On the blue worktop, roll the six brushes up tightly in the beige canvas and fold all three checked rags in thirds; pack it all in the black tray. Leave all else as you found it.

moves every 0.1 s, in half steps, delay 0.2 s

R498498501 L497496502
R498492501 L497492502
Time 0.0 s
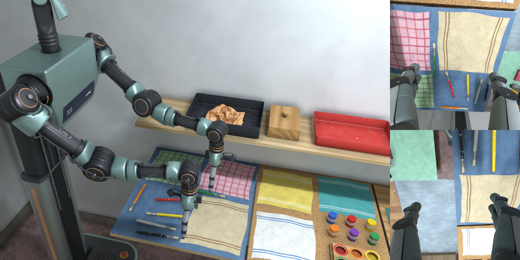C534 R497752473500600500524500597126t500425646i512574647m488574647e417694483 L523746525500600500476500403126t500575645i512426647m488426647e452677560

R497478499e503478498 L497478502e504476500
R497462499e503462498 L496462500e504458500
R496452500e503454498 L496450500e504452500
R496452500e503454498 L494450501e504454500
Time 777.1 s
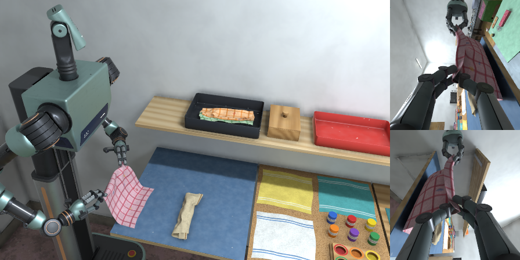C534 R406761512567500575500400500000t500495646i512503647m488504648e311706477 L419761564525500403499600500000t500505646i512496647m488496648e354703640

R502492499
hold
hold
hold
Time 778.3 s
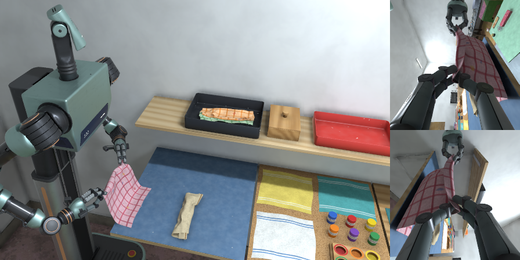C534 R406760512567500575500400500000t500495646i512503647m488504648e311705476 L419760564525500403499600500000t500505646i512496647m488496648e354702641

R516500495505502520500 L517500497505498520500
R519502493503500521500 L518502494505498520500
R522502494506502522500 L522502494506498522500
R522504494506502522500 L522504494506498522500
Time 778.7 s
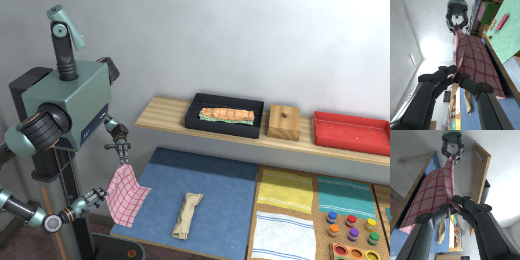C534 R409760511567507574514401497000t500495646i512503647m488504648e310704475 L422760564525507404486599503000t500505646i512496647m488496648e355701644

R524504493504502523500 L525504495507498524500
R528504493505502525500 L529504495507498524500
R532504491506502527500 L533504493507498524500
R534506492505502525500 L534506492508498526500
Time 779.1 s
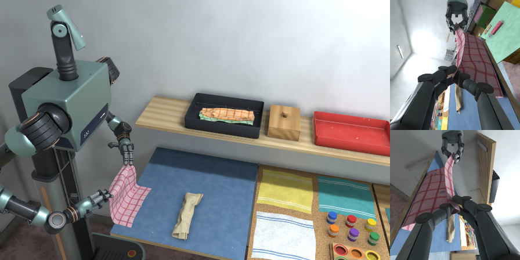C534 R414761510566516573531405493000t500495646i512503647m488504648e312706473 L427761563525516404469595507000t500505646i512496647m488496648e358702646

R534508492504502523500 L533506490507498524500
R532508491506502522500 L532508491506500522500
R532508491505500520500 L530510492505500520500
R530510492505500516500 L530510492505500516500
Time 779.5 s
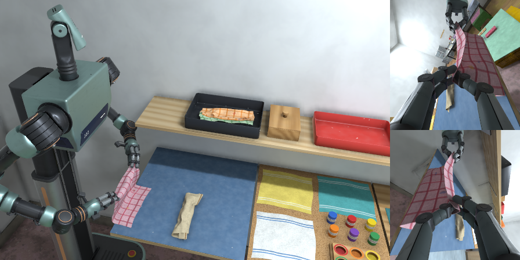C534 R421763508563524573547413489000t500495646i512503647m488504648e315710471 L434763561522524406453587512000t500505646i512496647m488496647e362705647

R528512493504500514500 L528512493504500514500
R527514494503500512500t500518491 L528514493503500512500
R524512493502500511500 L525514495502500511500
R520512495503500510500 L520512495503500510500
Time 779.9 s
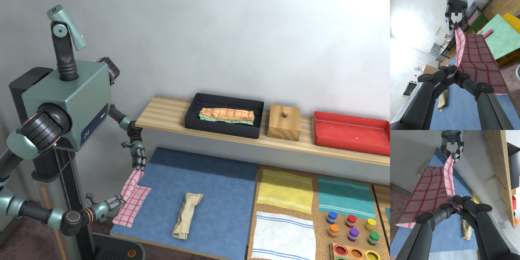C534 R427766507560529574556419486000t500495646i512503647m488504648e320716471 L440766559519529406443581514000t500505646i512496647m488496647e366711644

R516510495502500508500 L516510495502500508500
R512508497 L512508497
R506504499 L506504499501500502500
R502502499
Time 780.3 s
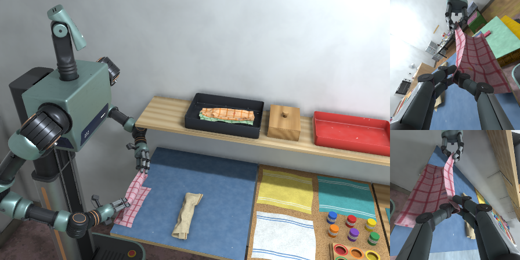C534 R431768506559531575561422485000t500495646i512503647m488504648e324719471 L444769559517531407439578515000t500505646i512496647m488496647e369715642

hold
R499500498501500502500
hold
R500498500
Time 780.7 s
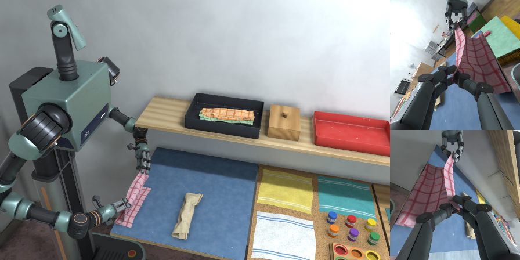C534 R431769506558532575561422485000t500495646i512503647m488504648e324719471 L444769559517532407439578515000t500505646i512496647m488496647e369715642

R503500501 L502500499
R509508499497502499500 L508508498503496501500
R516516495496506500500 L516518495504494500500
R516520495497506502500 L516520495504494500500
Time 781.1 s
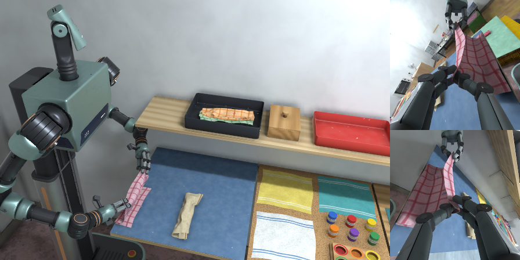C534 R432769506559532574561422485000t500495646i512503647m488504648e325720472 L444769558518532407439577515000t500505646i512496647m488496647e369716641

R512520497497504502500 L511520496503496498500
R506520499496504500500 L508522498
R502520499 L503520498502498499500
R500520500499502498500 L500520500502496499500
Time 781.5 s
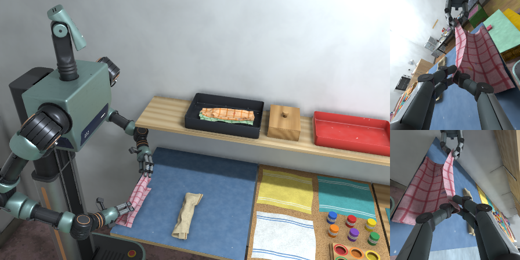C534 R435774505561535571561422485000t500495646i512503647m488504648e327722475 L447774558521534408439578515000t500505646i512496647m488496647e369719636

R500520500498502497500 L497518499501498497500
R497518499 L496518500500498496500
R494516501498502497500 L494516501501498495500
R488514503497502495500 L488516503502498496500
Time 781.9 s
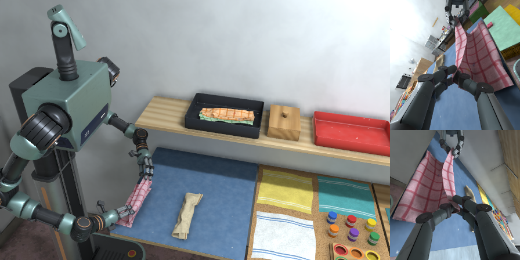C534 R434778505563534570559421485000t500495646i512503647m488504648e328723477 L447778558524534409440579514000t500505646i512496647m488496647e368720633

R483514503495502496500 L484514505500498496500
R481514504496502498500 L482512506500498496500
R481514504498502497500 L481512504501498495500
R481512504498502497500 L481510504501498495500
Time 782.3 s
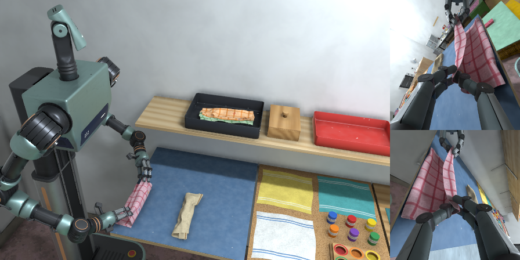C534 R431782506565534568557419487000t500495646i512503647m488504648e326722479 L444782559526534410443581514000t500505646i512496647m488496647e365719632

R484508505498502497500 L481510504500498496500
R484508505500500496500 L483510503500500496500
R486508504500500496500 L486508504500500496500
R488506503498500497500 L488506503498500497500
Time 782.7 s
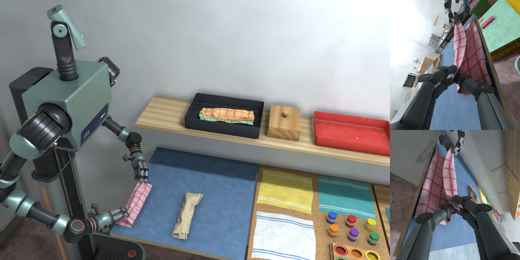C534 R427784507567533567554417487000t500495646i512503647m488504648e324720480 L440784559528533410446583513000t500505646i512496647m488496647e362718631

R489504502498500497500 L489504502498500497500
R494504501
hold
hold
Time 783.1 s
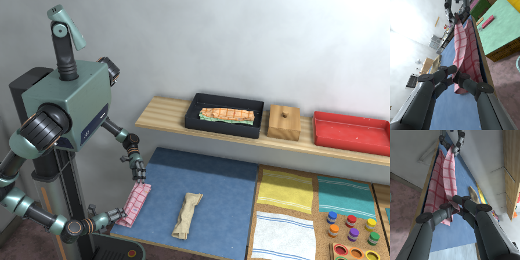C534 R425785507568532567552415488000t500495646i512503647m488504648e323719481 L438785560529531410448585512000t500505646i512496647m488496647e361718631

hold
R497502499501500497500 L497504502501500497500
R494506501500500496500 L492506502500500496500
R492506502499500494500 L491506501498500497500
R494502501t500517491i500486493m500484492 L496504500498500497500
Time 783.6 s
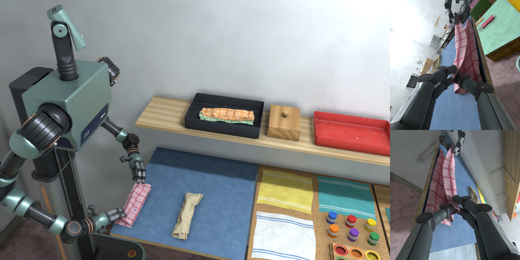C534 R425786507568531567551415488000t500495646i512503647m488504648e323719481 L437786560530531410449585513000t500505646i512496647m488496647e361718630

R502496499499500498500t500510494i500493496m500491495 L503496498t500490494i500508495m500508495
R507488496t500504497i500497498m500496497 L509488499t500496497i500504497m500503497
R506488490t500490500i500511500m500510499 L511488507t500510499i500490499m500490499
R501492481t500496500i500504500m500503499 L509492516t500504500i500497500m500496500
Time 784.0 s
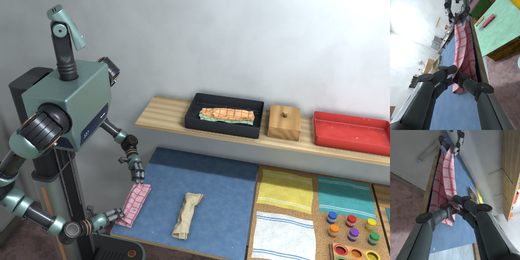C534 R424785507569530566548413488000t500495646i512503647m488504648e323719481 L437786560530529409451586512000t500505646i512496647m488496647e361718630

R497494471t500488500i500512499m500512499 L509494527t500512500i500488500m500488500
R493496465t500496500i500504500m500504500 L509496532t500505500i500495500m500495500
R494498469t500489500i500511500m500511500 L507496528t500512500i500488500m500488500
R492498479t500496500i500504500m500504500 L504496523t500503500i500496500m500496500
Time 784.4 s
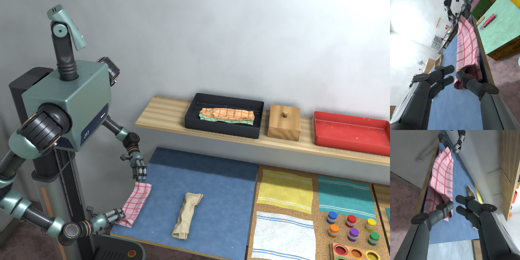C534 R424784503569530566549413488008t500487645i512511646m488512646e322718474 L439784565530530409451586512008t500513645i512488647m488488646e364716636

R491496492498504501500t500489500i500511500m500511500 L496498514502498499500t500510500i500490500m500490500
R487498501498506504500t500497500i500504500m500504500 L489500504503496501500t500504500i500496500m500496500
R482500508497510506500t500491500i500510500m500510500 L479500500505496504500t500510500i500490500m500490500
R477502511495512507500t500497500i500504500m500504500 L475500501506494506500t500503500i500496500m500496500
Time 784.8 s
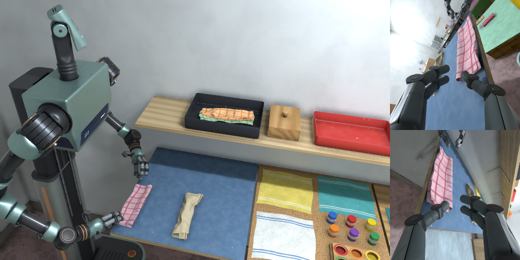C534 R422783499569531565549414488026t500478645i512520646m488520646e320715472 L439784569531530410451586512025t500522645i512479647m488479646e364713639

R478504513493512508500t500493500i500508500m500508500 L477504500504494507500t500507500i500493500m500493500
R484506512494512510500t500497500i500504500m500504500 L480506498504494507500t500504500i500496500m500496500
R492508514496510509500t500494500i500506500m500506500 L485508490505496509500t500506500i500494500m500494500
R497510518498508508500 L487510482505496509500
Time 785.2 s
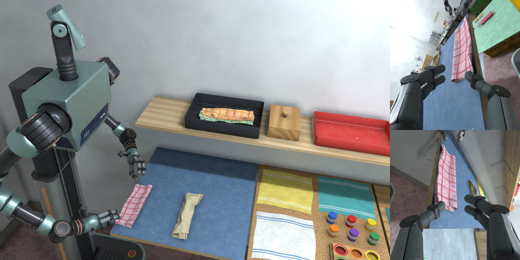C534 R417784501573537558553416487039t500471646i512528647m488528646e315711478 L434784569533535412447584513039t500529645i512472647m488472647e359710639

R501512522499506510500t500495500i500505500m500504500 L489514474505496509500t500504500i500496500m500496500
R502516524498504513500m500504500 L491516468505498509500t500504500i500496500m500496500
R504518523497504511500t500497500i500504500 L494516469505498509500
R508516521499506510500t500497500i500503500m500504500 L496518472502498508500t500503500i500496500m500496500
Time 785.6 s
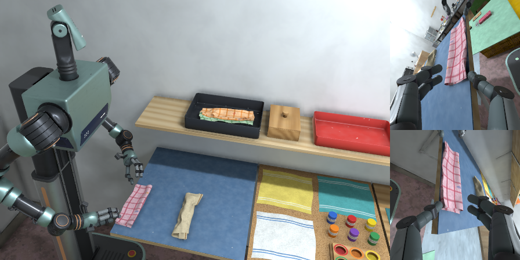C534 R417787506573544553558420486049t500466646i512533646m488532646e315710488 L431787565534540415441579514049t500534645i512467647m488467647e355711632

R509516516499506510500t500497500 L498518480502500508500
R509516511498504508500t500497500i500503500m500503500 L501516486501502506500t500502500
R509518508496504509500i500502500 L505516488501500506500t500502500
R510516506496506509500 L507516492i500499500m500499500
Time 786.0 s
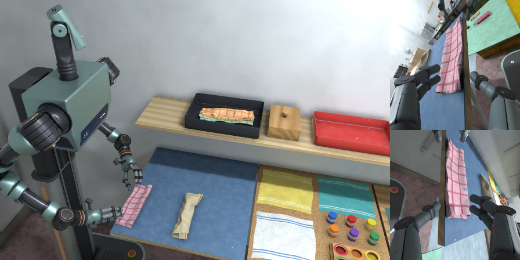C534 R418791510572550549563424484056t500463646i512536646m488536646e317711496 L430791560532544416436576515056t500537645i512464647m488464646e354714625

R508510502 L504510495501500502500
hold
hold
hold
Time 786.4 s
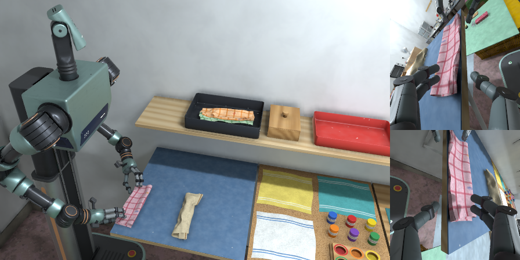C534 R419794511571554546566427484059t500462646i512537646m488537646e319712499 L431794558531545416435574516058t500539645i512463647m488463646e355716623

R505504497502500503500t500502500i500499500m500499500 L506504499500500504500t500498500i500502500m500502500
R510508497502500508500t500506499i500495500m500495500 L510510497502500508500t500494500i500505500m500505500
R511510498503500512500t500502500i500499500m500499500 L511510496504500511500t500498500i500501500m500501500
R508510498503500512500t500506499i500495499m500495499 L510510497504500514500t500494499i500505499m500505499
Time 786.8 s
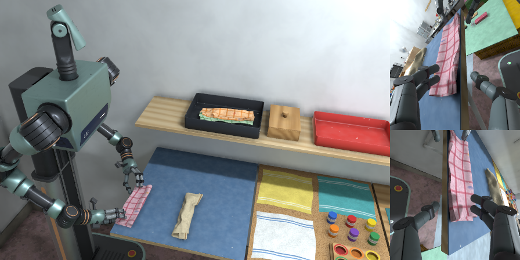C534 R420795510569556546568429483056t500463645i512536646m488536646e320713499 L431795558530546416433572516055t500537645i512464647m488464646e356717623

R506508499503500512500t500503500i500497500m500497500 L506508499503500512500t500497500i500503500m500503500
R503506498502500511500t500503500 L504506500503500510500t500496500i500503500m500503500
R503504498502500508500t500507499i500494500m500494500 L503504501502500508500t500499501i500502501m500502501
R502504499503500505500t500508499 L502502499t500496500i500503500m500503500
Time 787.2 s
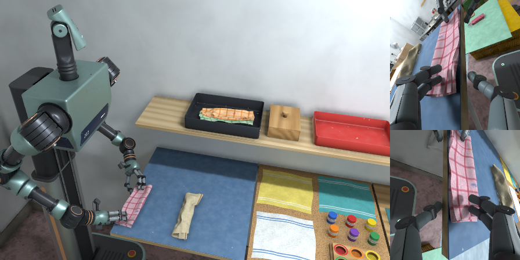C534 R421797510564561547574436482048t500468645i512532646m488532646e322715499 L433797557525551418427566518047t500532645i512468646m488468646e358719622

R501502497499500498500t500508499i500494499m500493499 L498502497499500498500t500498500i500503500
R498502497495502491500t500509498i500494499m500491499 L494502494498500492500t500496499i500503499
R494502494492504486500t500510498i500495499m500490498 L492504493496500486500t500491498i500507499m500508499
R492502491491506484500i500496499 L491504492495500480500t500490498i500507499m500509499
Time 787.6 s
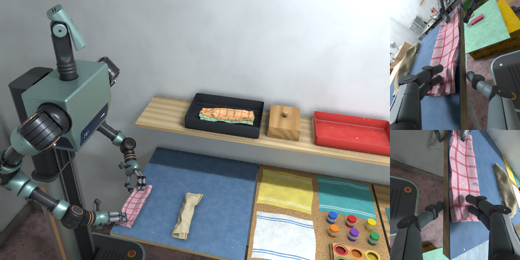C534 R421797510565560547574435482041t500471645i512526646m488531646e322715499 L432797557526550417428567517043t500529645i512471646m488468647e357719622

R491502489489506481500t500511497i500495499m500489498 L491502489496500477500t500487497i500510498m500513498
R491502489488506479500t500507499i500498500m500493499 L491502489496500477500i500508498
R493502488490506478500t500503500i500501501m500496500 L493502488495500475500t500495500i500503500m500508499
R494502490490506478500t500502500i500501501m500497500 L493502488494500473500t500500501i500499501m500505500
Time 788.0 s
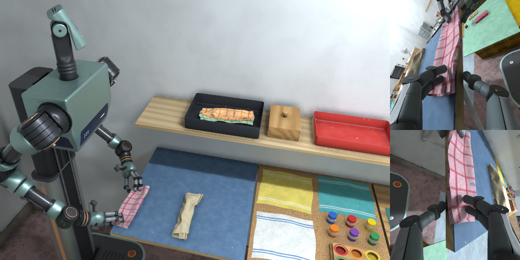C534 R419798509574554540563424485029t500477644i512521645m488525645e319712500 L430798556533542416439578515025t500519643i512481645m488473646e355718619

R491504489489508477500t500502500i500500501m500496500 L492502486493500472500t500500501i500499501m500505499
R491504489488508472500t500503500i500499500 L492502486492500470500i500501500m500505499
R491502492488506472500i500498500 L491502489491500468500t500498500i500502500
R493502492490506476500t500503500i500498500m500497500 L493502492492500470500i500502500m500504500
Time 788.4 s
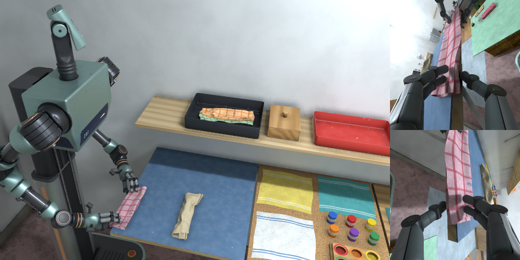C534 R417798507585542532548413488027t500478644i512522646m488523646e319712500 L428798553541529414457590510022t500518644i512481645m488478646e355720615

R497502495494504485500i500498500m500497500 L498502497496500481500t500497500i500503500m500504500
R501500497497502495500t500503500i500498500m500497500 Lt500496499i500503499m500504499
Ri500498500 L502500499t500495499i500504499m500505499
Rt500504499i500498500m500497500 Lt500494498i500504499m500506498
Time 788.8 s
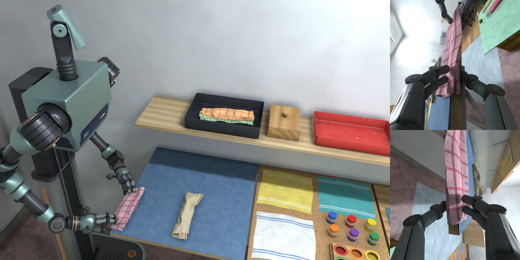C534 R416798505590533528537407491023t500480645i512520646m488521646e320713499 L427798552545520413471595507017t500516644i512483645m488480646e356721613

Ri500498500 Lt500494498i500504499m500507498
Rt500504499i500498500m500497500 Lt500494498i500504499m500508498
Rt500504499m500496499 Lt500494498i500504499m500509498
Rt500505499 Lt500496499i500501500m500507499
Ri500499500 Lt500498500i500500501m500506499
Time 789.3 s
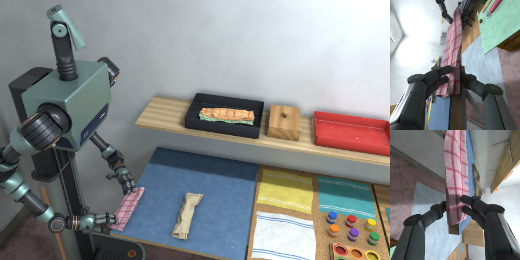C534 R415798506590533528537407491021t500481645i512517646m488520646e320713499 L427798552545520413471595507011t500513644i512488644m488481646e356721613

Lt500497499
Ri500499500m500496499 Lt500496498i500501500m500507498
hold
R502498499502500503500 L502500499500500504500
R502498499502500508500i500499500 L502498499502500508500t500495499i500502500m500508498
R502496499503500510500t500505499 L500496500503500510500t500491497i500505499m500511497
R500496500503500510500t500505499i500498500m500495499 L499496498501500509500t500488495i500507498m500513496
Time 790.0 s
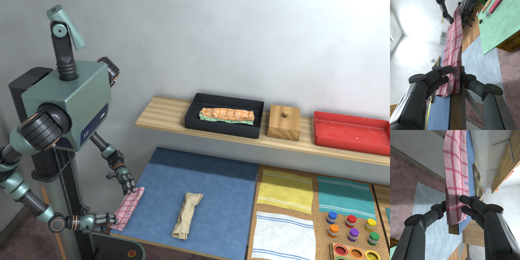C534 R415798506589535528539409491018t500482645i512516646m488519646e319712500 L426798552544522413468595508011t500513644i512488645m488481646e356721613

R500494500502500508500t500505498i500498499m500494498 L499496498501500506500i500507498m500514496
Rt500505498i500497499m500494498 L499494498t500487494
R498498501499500498500t500506498i500496499m500493498 L497496499497502495500
R494500501498500489500t500505499i500498500m500495499 L498502501496500489500t500491497i500504499m500512496
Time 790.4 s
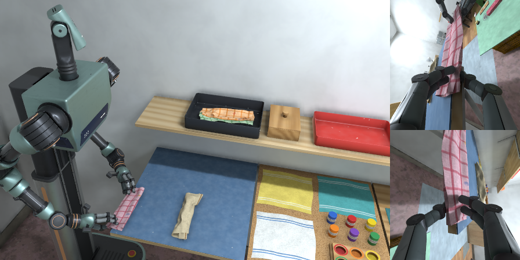C534 R415797506587540528544411489014t500485644i512514645m488517646e318710500 L426797552543525413464593509002t500508642i512494643m488485646e354719614

R494500501497500483500 L497504502495500484500i500505498m500511496
R497500499495500484500i500499500 L497500502498500485500
R499498498497500490500t500502500m500496500 L498500501498500489500t500492497i500507498m500511497
Ri500498500 L498500501m500511496
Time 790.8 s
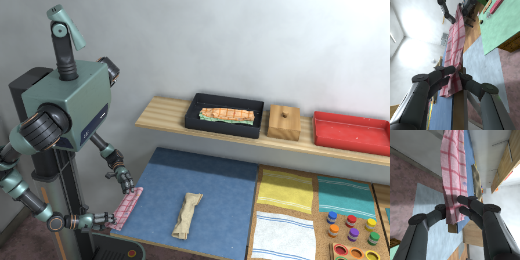C534 R414797506591532528535407491006t500489643i512512645m488514645e319712499 L425797552545518412474596506000t500505642i512493644m488488645e356721613

Rm500496500
Rt500502500i500498500m500496499 Lt500491496i500508497m500511496
Ri500498500m500496499
Rt500503500m500496499 Li500509497
Rt500503499i500498500m500495499 Lm500512496
Rt500504498i500498499m500494498
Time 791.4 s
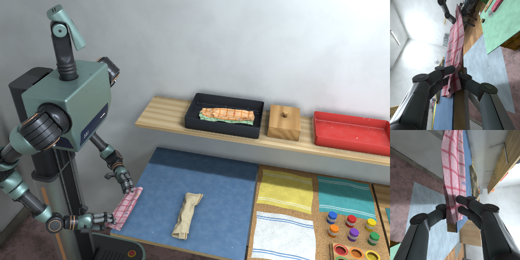C534 R414796506591530528534406492002t500491644i512509645m488512646e319712499 L425796553545516412476597506000t500505643i512493645m488489646e356721613

Ri500497499 Lt500490495i500509496
R502498499t500505498i500496499m500493498 L502500499m500512495
R500496500t500506497i500495498m500492497 L500496500
R500494500t500507497i500495498m500491497 L497494499
R498492501t500505498i500496499m500494498 L497492499
R498490501t500502500i500498500m500496499 L500490500t500492496i500508497m500509496
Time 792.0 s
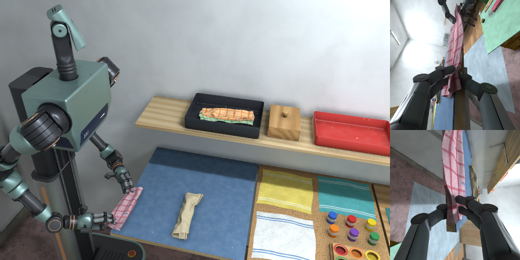C534 R414796506591530528533406492000t500492643i512508645m488511646e319711499 L425796553545516412476597506000t500505643i512493645m488490646e355720613

R500488500 L500490500t500496499i500504499m500504499
R502492499t500503499 L502492499t500498499i500503499m500503499
R502496499t500504499i500497499m500496499
Lt500497499
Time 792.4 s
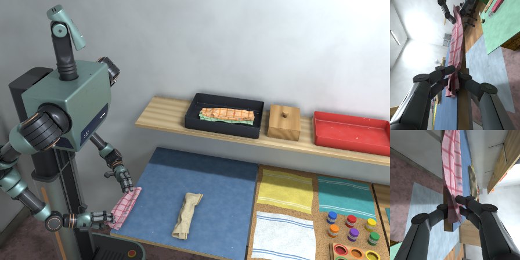C534 R413794506591530528534406492000t500492644i512508646m488509646e318710500 L424794553545516412476597506000t500506643i512492646m488491646e354719614

L502498499
Ri500496499
R502496499t500504498 L500496500
R502488499e500488500 L500488500i500504499e500488500
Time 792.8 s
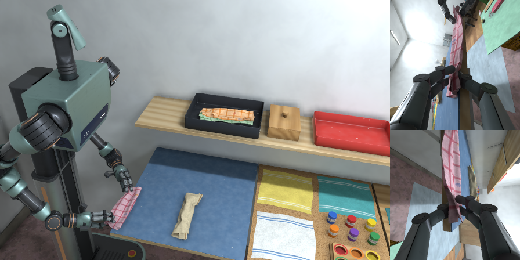C534 R413793506591530528534406492000t500493644i512509646m488509646e317710500 L424794553545516412476597506000t500506644i512492646m488491646e354719614

R500474500m500495498e500476500 L503474501e502474499
R500462500e500462500 L503462501e500462500
R502454499e498456501 L502454499m500504499e498456501
R502448499e497452502 L500448500e494452501
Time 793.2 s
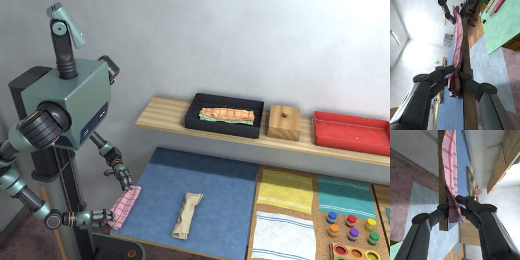C534 R413789506591530528534406492000t500493644i512508646m488509646e317705500 L424789553545516412476597506000t500506644i512492646m488491646e354714614

R500452500e498454501 L502450499e496454500
R500454500e498456501 L502454499e498456501
R502460499e503460501 L502460499t500496498e502460499
R502458499e503460501 L500458500i500504498e500458500
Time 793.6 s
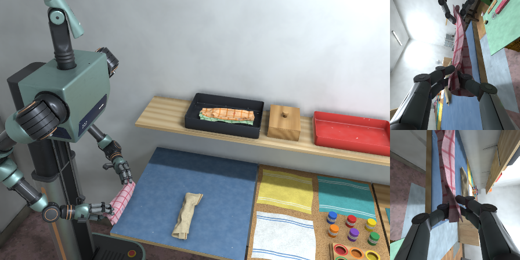C534 R413779506591530528534406492000t500492644i512508646m488509646e317694500 L424779553545516412476597506000t500506644i512493646m488492646e353704614

R502456499e500458500 L502458499e500458500
R502458499e500460500 L502458499e500460500
R502462499e503462501 L502462499e502462499
R502462499e503462501 L500462500e502460499
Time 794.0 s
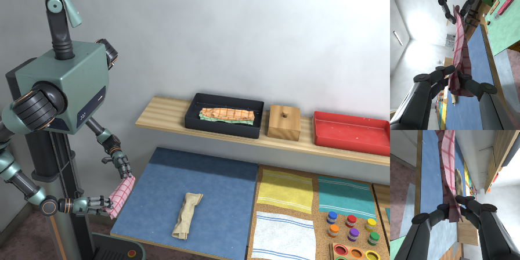C534 R413769506591530528534406492000t500492644i512508646m488509646e316685500 L424770553545516412476597506000t500506644i512493646m488492646e353695614

R502458499e503460501 L502458499e500458500
R502458499e500458500 L502458499e500458500
R502462499e503460501 L502462499e502460499
R500474500e506470499 L500474500e507468496
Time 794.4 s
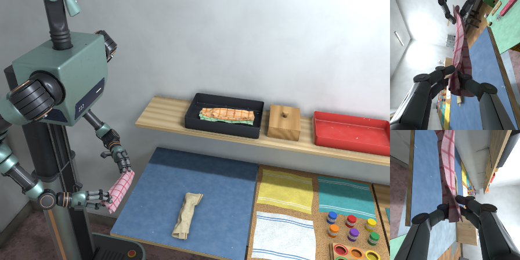C534 R413761506591530528534406492000t500492644i512508646m488509646e317676500 L425761553545516412476597506000t500506644i512493646m488492646e353686614

R502486499 L502486499
R502496499
hold
hold
